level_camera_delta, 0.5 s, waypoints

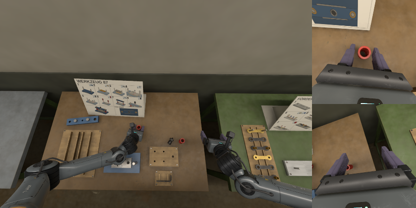R 301 716 96, 10 78 62, 99 0 -15, 94. L -118 902 175, 12 76 63, 98 0 -19, 49. Base. Head 0 69. Camera 951, 0 93 36, 100 0 0

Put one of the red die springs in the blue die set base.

R500500500 L500500500500500500452 B500500500
